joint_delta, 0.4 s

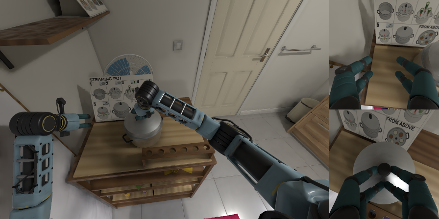R joints 59 9 -56 85 -143 89 -54, 583 15 209, 44 15 -88, 34 -94 1, 23, tips 19 -19 131, 19 20 131, -19 6 127, -19 -6 127. L joints 18 18 1 119 17 -94 98, 558 292 234, 67 1 -74, 1 -100 0, 51, tips 18 34 131, 19 -34 131, -19 -34 131, -19 34 131. Torso joints 803. Base. Camera 136 -14 653, 71 -13 -69, -18 -98 0

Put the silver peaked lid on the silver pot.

R500500500499500498499520t500489500i500510500m500517504r500482504 L500500500500500500500501t500501500i500500500m500500500r500500500 B500500500
